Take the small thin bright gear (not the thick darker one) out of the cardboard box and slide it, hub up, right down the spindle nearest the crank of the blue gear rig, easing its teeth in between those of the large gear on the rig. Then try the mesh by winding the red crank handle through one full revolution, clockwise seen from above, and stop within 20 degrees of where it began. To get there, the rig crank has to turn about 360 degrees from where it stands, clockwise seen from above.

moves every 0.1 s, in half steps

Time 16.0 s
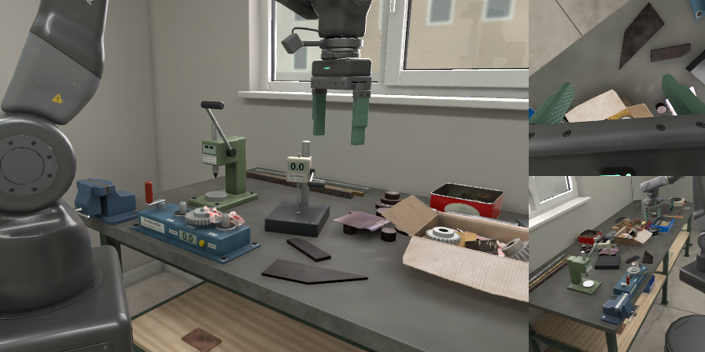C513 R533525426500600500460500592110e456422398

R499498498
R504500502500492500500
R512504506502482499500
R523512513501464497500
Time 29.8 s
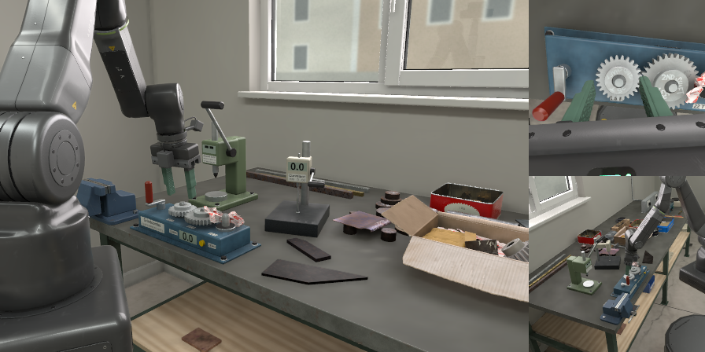C513 R450568494507599514590500455054e428434438

R458426510488476504500
R435442515483470504497
R414468523482466505500
R409496526486468507500
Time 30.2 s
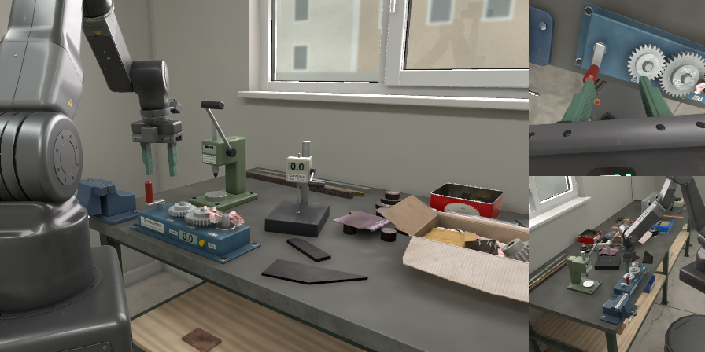C513 R435558498502600503597498477054e422430433

R435532518492474506500
R468554507495480503497
R493554500498488501500
R499540498501492502497
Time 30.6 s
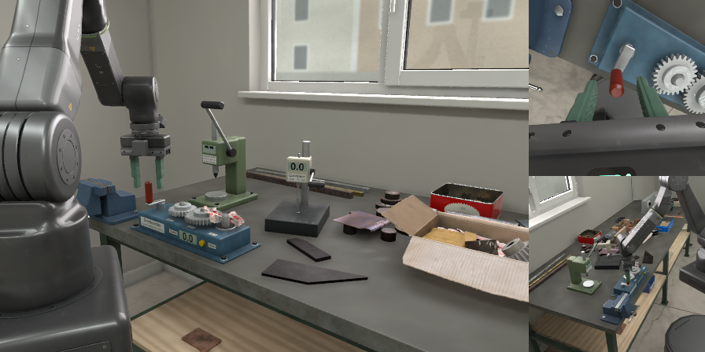C513 R428567500500600500599500489045e418436441

R501520497
R502506499500500500497
R502498499500500500500
R501498497500500500497
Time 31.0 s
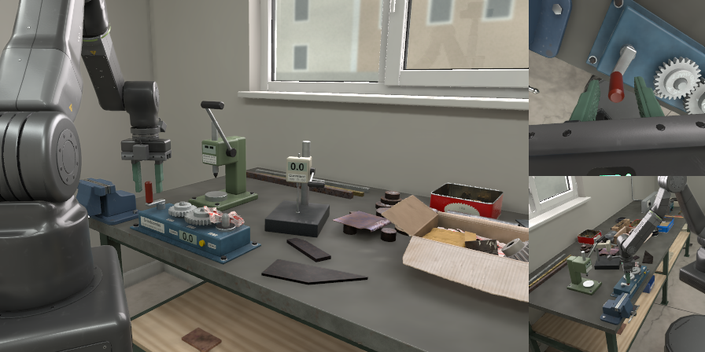C513 R429569499500600500600500491039e418437443

hold
R499500498500500500497
hold
R502498499500500500497
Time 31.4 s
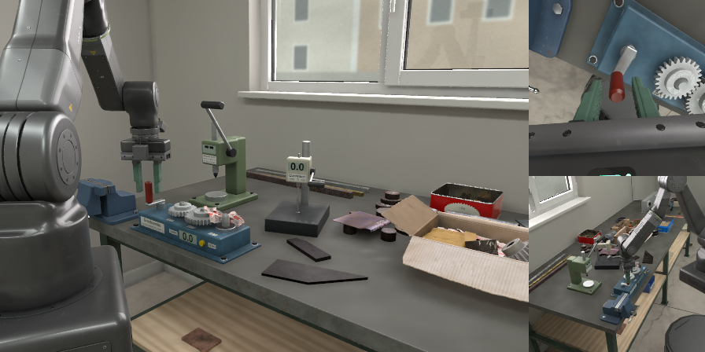C513 R428569499500600500600500491033e418437443

hold
R502498499500500500497
hold
R499500498500500500497
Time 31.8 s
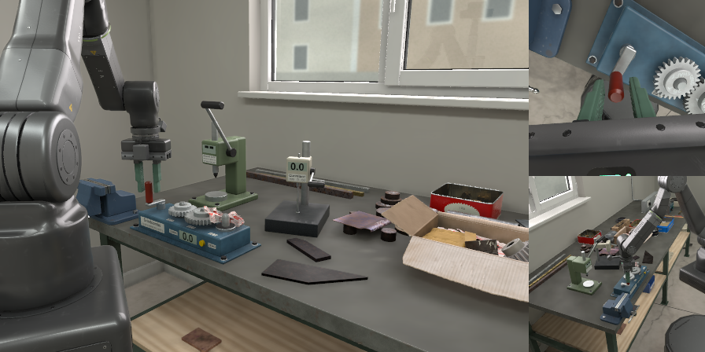C513 R429569499500600500600500491027e418437443

hold
R501498497500500500497
hold
R502498499501500502497
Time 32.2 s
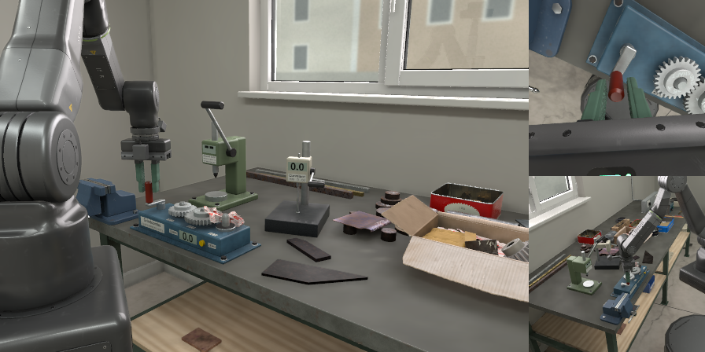C513 R429569499500600500600500491021e418437443

hold
R501500497500500500497
hold
R502500499500500500497
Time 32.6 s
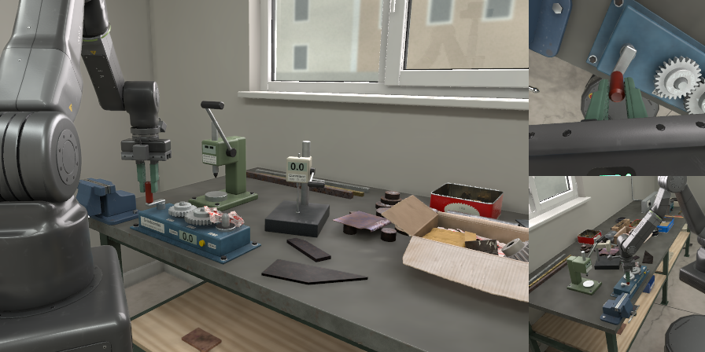C513 R428569499500600500600500491018e418437443

hold
R500498500502500499497
hold
R500498500500500500500
hold
R502498499
R500498500500502500500
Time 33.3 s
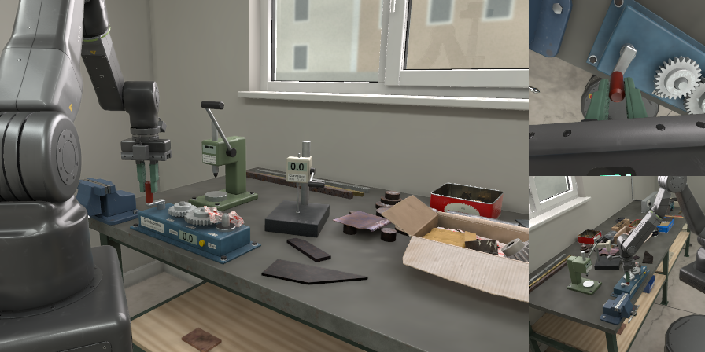C513 R428569499500600500600500490018e418437443

R498498501500512500500
R496498505500524500500
R492498510500540500500
R490498514500554500500
